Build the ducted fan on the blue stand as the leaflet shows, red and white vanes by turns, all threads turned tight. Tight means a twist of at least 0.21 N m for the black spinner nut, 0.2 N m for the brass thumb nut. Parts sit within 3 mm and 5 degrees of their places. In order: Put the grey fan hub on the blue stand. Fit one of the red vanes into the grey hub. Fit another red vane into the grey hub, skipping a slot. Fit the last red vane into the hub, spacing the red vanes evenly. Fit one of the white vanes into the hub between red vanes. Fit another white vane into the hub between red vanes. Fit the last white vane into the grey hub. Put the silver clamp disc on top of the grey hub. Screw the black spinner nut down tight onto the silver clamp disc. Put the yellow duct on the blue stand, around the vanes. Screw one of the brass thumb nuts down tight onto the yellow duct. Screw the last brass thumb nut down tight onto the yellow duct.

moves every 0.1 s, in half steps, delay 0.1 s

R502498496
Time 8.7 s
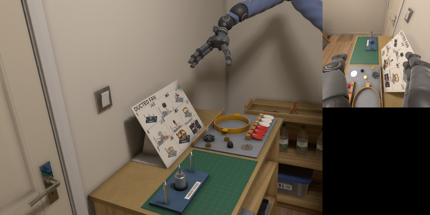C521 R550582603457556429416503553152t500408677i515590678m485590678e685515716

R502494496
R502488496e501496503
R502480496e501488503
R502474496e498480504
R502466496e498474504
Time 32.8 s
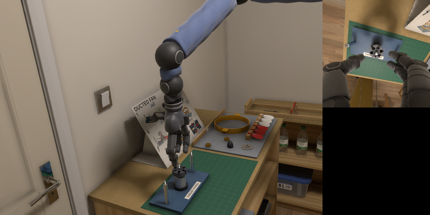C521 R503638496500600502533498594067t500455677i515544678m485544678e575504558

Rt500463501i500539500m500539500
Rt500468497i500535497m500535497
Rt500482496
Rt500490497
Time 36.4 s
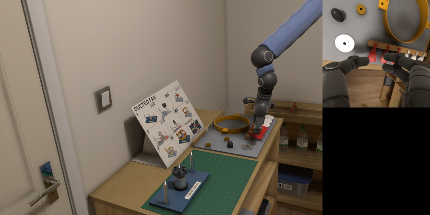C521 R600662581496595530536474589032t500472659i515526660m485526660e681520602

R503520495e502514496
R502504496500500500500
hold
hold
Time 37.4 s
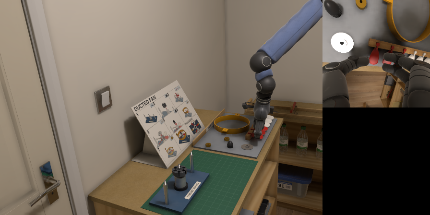C521 R599665581497596529536474590032t500472659i515526660m485526660e681522601

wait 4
R500510500
R500524500
R500528500
R500524500
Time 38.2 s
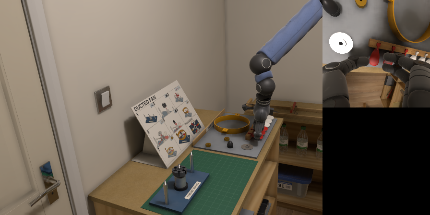C521 R599668581497596529536474590032t500472659i515526660m485526660e679523601

R501518498
R501510498t500502500i500498500m500498500
R503504499t500501499i500499500
R504500500502500501500t500502500i500497500m500497500
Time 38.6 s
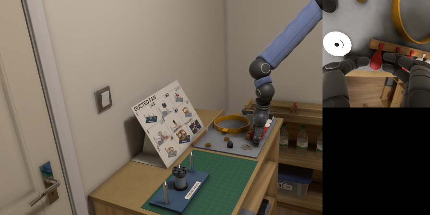C521 R599673581497596529536474590031t500472659i515526660m485526660e678525601

R504494497509500496500t500500499i500499500m500499500
R500492496515502492500t500502499i500498499m500498499
R497490494517502489500t500504499i500497499m500497499
R498490495517502489500t500504499i500496499
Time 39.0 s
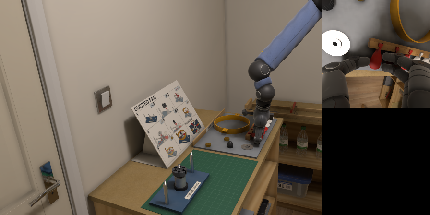C521 R600673582499594534536469588028t500474658i515524660m485524660e673526601

R500492496513502493500t500504499m500497499
Rt500503499i500497499m500497499
Rt500501501i500498501m500498501
R502496496t500502502i500497502m500497502
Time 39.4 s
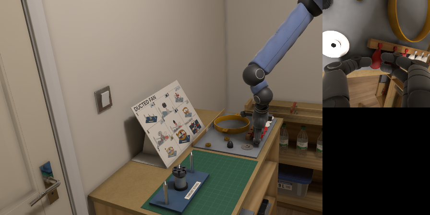C521 R600672581504591541535460585019t500478657i515520659m485520659e664527600

Rt500498501i500501501m500497501
Rm500495500
Rt500501499i500499499m500500499
R501494498t500504499i500496499m500499499
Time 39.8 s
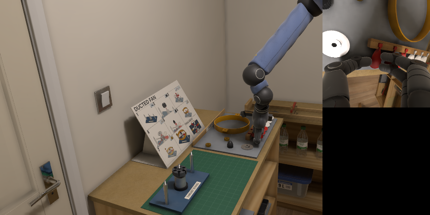C521 R600671581504591541535460585019t500477658i515520660m485517660e663527600

R501488498
R502482496
R500478496t500504499m500498499e504488502
R500472496
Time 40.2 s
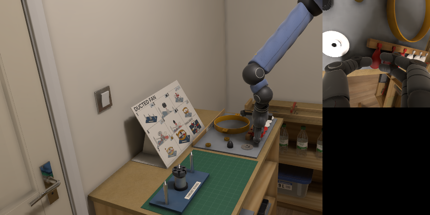C521 R600670581504591541535460585016t500479658i515518660m485517660e664526601

R500468496
R501478498m500497499
R501490498
hold
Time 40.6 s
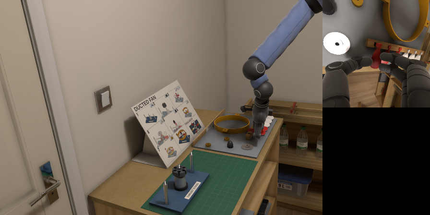C521 R600665581504591541535460585016t500479659i515518660m485517660e665524601

hold
R499482497
R500460496501502498500
R495432493501520498500
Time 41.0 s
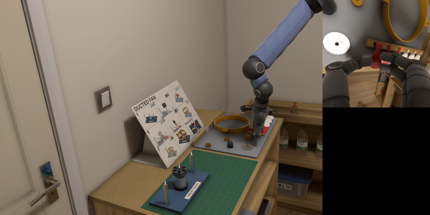C521 R599663581504591541535460585016t500479659i515518660m485517660e665522601

R486416488501540498500
R473424482501554498500e430456495
R464440474501562498500e395436486
R455454470502568496500
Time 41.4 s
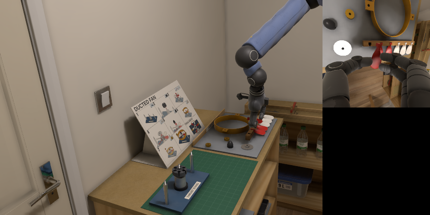C521 R597650579514591539554460574016t500479659i515518660m485517660e658517601

R444464460500576496500e371430467
R436476453499584497500e368424459
R430480452499586497500e378434453
R431488451499586497500e411472463
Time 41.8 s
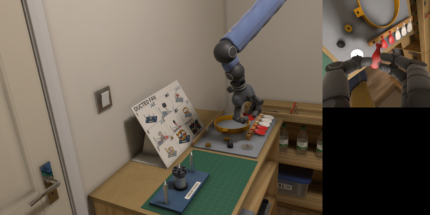C521 R586643572533591525584460536016t500479659i515518660m485517660e632501594

R432492453498584499500e447508477
R434492454497584501500e475526492
R435494452497584501500e489536499
R435492451497584501500e499540502
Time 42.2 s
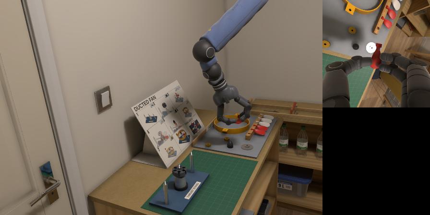C521 R572641561542591501589459481016t500479659i515518660m485517660e619499589

R435494451497584501500e512540508
R435492451496584503500e528542515
R436492449496586503500e539542520
R438494450498586504500e550548521
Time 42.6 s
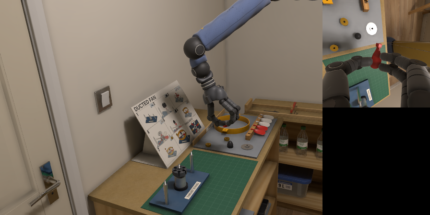C521 R556640549532590472557458429016t500479659i515518660m485517660e623509591

R438492450498584504500e554548521
R439494448498584504500e558546519
R439494448499586506500e559542521
R439494448499586506500
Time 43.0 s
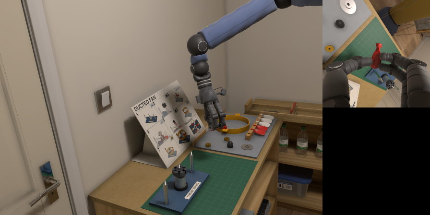C521 R542639539510590459505458409016t500479659i515518660m485517660e633517595

R438492445499584506500
R436492444499584506500
R438492445500586504500
R438492445502586505500e505534498
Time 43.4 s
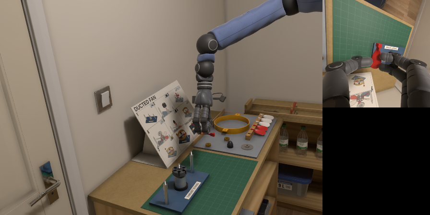C521 R529638530486591460459458419016t500479659i515518660m485517660e639523596

R436494442502586505500e480526492
R436498442502584505500
R439504444502582505500
R444520448503576506500
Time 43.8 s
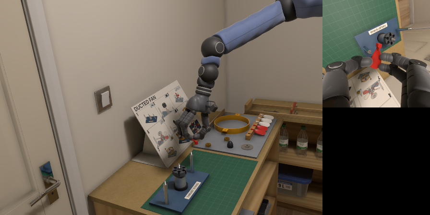C521 R513637518462590480417457464016t500479659i515518660m485517660e630531593

R453548455504564505500i500498500e420548459
R466564466503548504500e437556461
R485556481e474554475
R498538495502508501500e498540490
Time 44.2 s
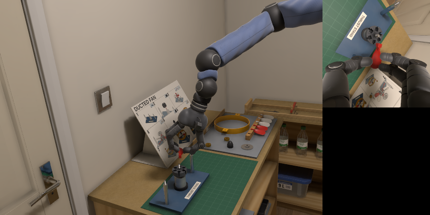C521 R504646511456590497410456498016t500479659i515518660m485517660e619539586

R504516500
hold
hold
hold
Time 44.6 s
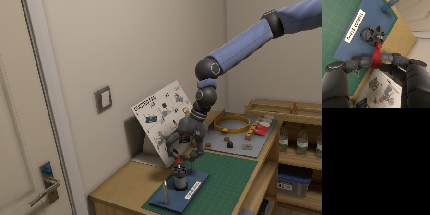C521 R504651511456590498410456501016t500479659i515518660m485517660e618544585

R500498496
Rt500504497i500498500m500496498
hold
hold
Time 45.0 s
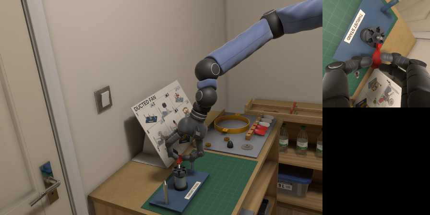C521 R504651510456590499410456500016t500479659i515518660m485517660e618544585

Rt500504498m500497498
hold
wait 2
R505500498499502502500
R507502499499506502500
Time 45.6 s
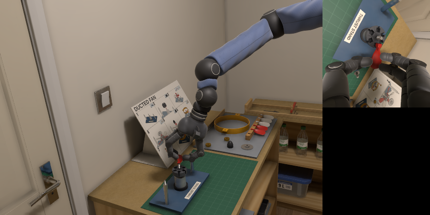C521 R504651511456590499410456501015t500480658i515518660m485517660e618544585

R507502499
R502500496499502502500
R502502496
R502504496
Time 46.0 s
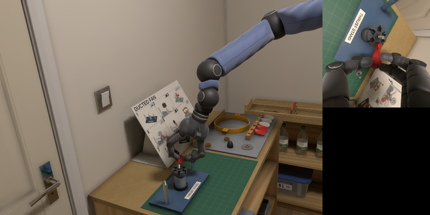C521 R505652511455589499411455503015t500480658i515518660m485517660e619545585

R502504496
R502504496
hold
hold
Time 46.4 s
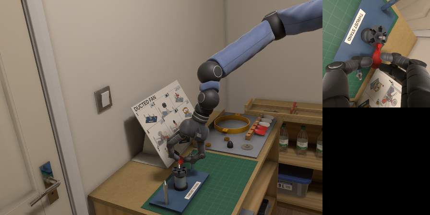C521 R505654511455589499411455504015t500480658i515518660m485517660e620546585

R501498498
hold
R501498498
R501502498
R501508498501500498500
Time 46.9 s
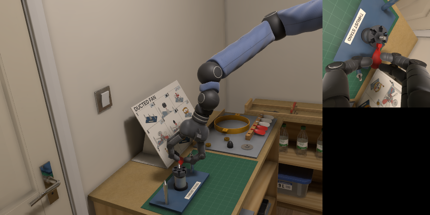C521 R505654511455589499411455504015t500480658i515518660m485517660e620546585

R501508498
R501506498t500503498i500499500
Rt500501499m500499499
R504498497t500499500i500501500m500501500
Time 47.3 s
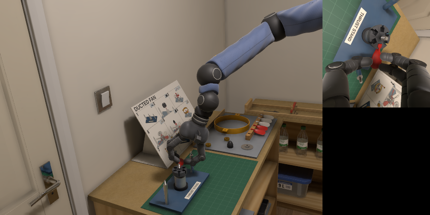C521 R505656511456590499410456503015t500480658i515518660m485517660e619547585

Rt500498500i500502500m500503500
R501496498t500496500i500504500m500504500
Rt500495500i500505500m500505500
Rt500494500i500506500m500508500
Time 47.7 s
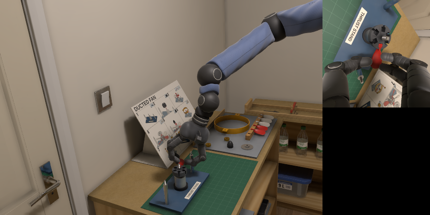C521 R505656511456590499410456503020t500478658i515520660m485520661e619547585

R502496496i500505500m500506500
hold
hold
hold
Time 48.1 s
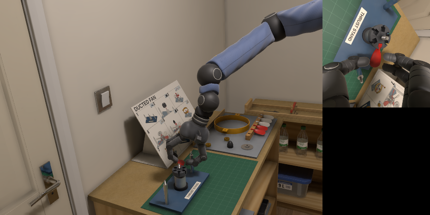C521 R505656511456590499410456503032t500472658i515527660m485527661e619547585

hold
R505482498
R510460498500498500500
R510426503500488500500e514456516
R513408509500474500500e526436525
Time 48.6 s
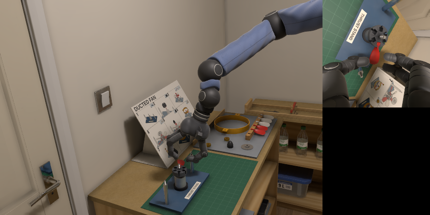C521 R507651511455590498410456502033t500472658i515527660m485527661e620545586

R528424528504456505500e566436541
R550460542508438511500e605460545
R559484547515432519500e624480544
R556496545520436526500e624496535
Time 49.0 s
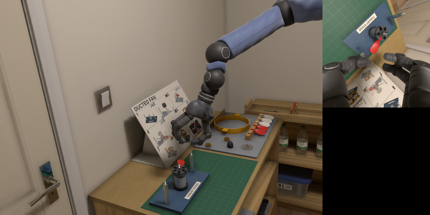C521 R515638519452587486421450463033t500472658i515527660m485527661e639532595

R552502538526440529500e617502527
R551504536534442531500e609498520
R550502537542444531500e598494515
R553502537547446527500e583476514
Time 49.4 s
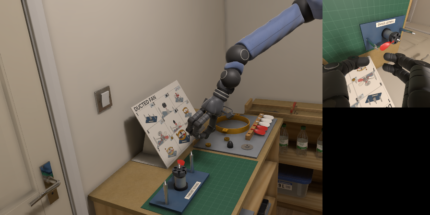C521 R524638526443580483452450428033t500472658i515527660m485527661e656532599

R561504543554442517500e564464511
R565502549563438505500e548464507
R568502551567438492500e529470504
R568500551570440482500e507468504
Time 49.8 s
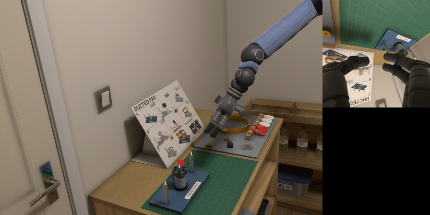C521 R539639538443582492499490400033t500472658i515527660m485527661e672524601

R568502551568442472500e480464503
R568502551566444464500e454462498
R565502552564446459500e430462495
R564502551563446456500
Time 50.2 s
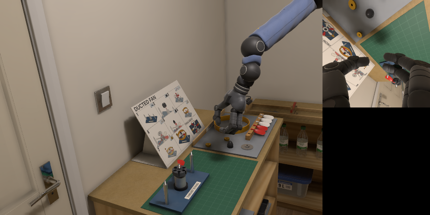C521 R553641548458590510537527411033t500472658i515527660m485527661e668519602

R560500545558450458500e410468487
R556500540552456461500e408466486
R554500539549458462500e408472482
R558502544552454457500e401486478
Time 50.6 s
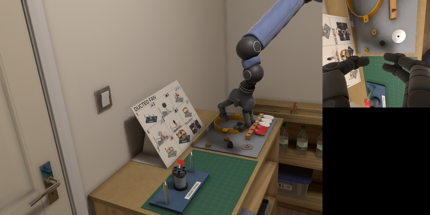C521 R567642560477590537577540450033t500472658i515527660m485527661e649510599

R563504548555448454500e400498475
R563504548553446451500e406500474
R564504547545446449500e409486471
R558502544529448448500e458476485
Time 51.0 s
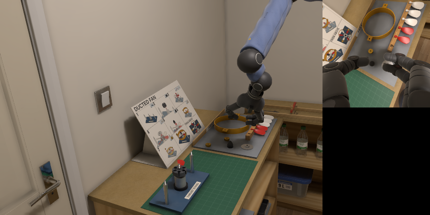C521 R581643571486579559598520497033t500472658i515527660m485527661e632508595

R554502544517450446500
R550496539506454449500
R544502532496458455500
R537502528490460463500
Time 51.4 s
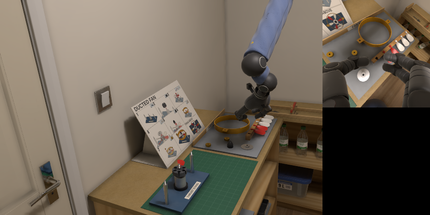C521 R592644580494580560593484532033t500472658i515527660m485527661e641505597

R534500526486462466500
R532502526485462468500
R528510524483460473500e616498515
R529518522481458476500e625508511
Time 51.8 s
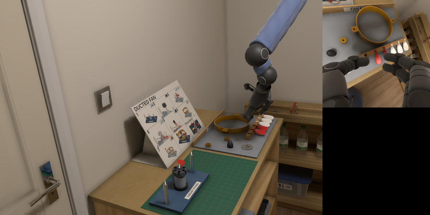C521 R598646585497587549575469559033t500472658i515527660m485527661e662504601

R531518523480458478500e634530506
R532528521477456479500
R530556520478454482500
R520574517480456487500
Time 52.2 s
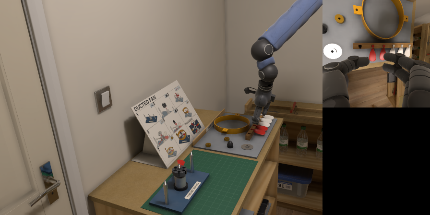C521 R605654590498594534547470583033t500472658i515527660m485527661e684509602

R512566508488474494500e531534500
R503544499e513532500
R500520496
hold
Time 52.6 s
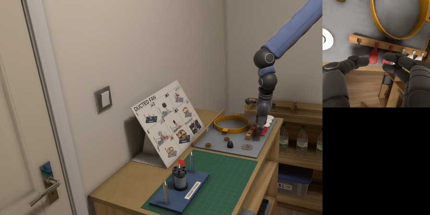C521 R606665592498596529536474590033t500472658i515527660m485527661e686514602

hold
hold
hold
hold
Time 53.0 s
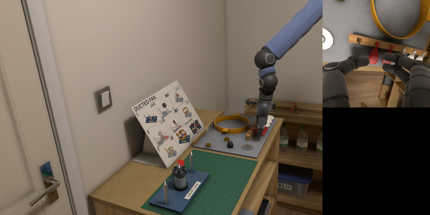C521 R606665592497596529536474590033t500472658i515527660m485527661e687515601

hold
hold
R499510497e503516499
R497522496500498500500e504528500
R499528497e502526501
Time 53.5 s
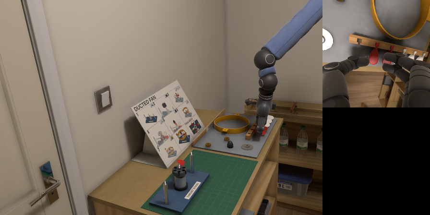C521 R606666592497596529536474590033t500472658i515527660m485527661e687516601

R498524499e504524500
R501516498e505520498
R504512497t500502500m500499499e507516499
R503504499t500504499i500498499m500498499
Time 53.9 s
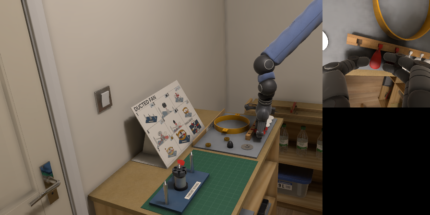C521 R605672592497596529535474590033t500472658i515527660m485527661e687522601

R502498501502500501500t500504501i500496500m500496500
R501494498508502497500t500501500i500499500m500499500
R500492496515502492500t500502499i500498499m500498499
R499490493519502490500t500505500i500495500m500495500e444518500
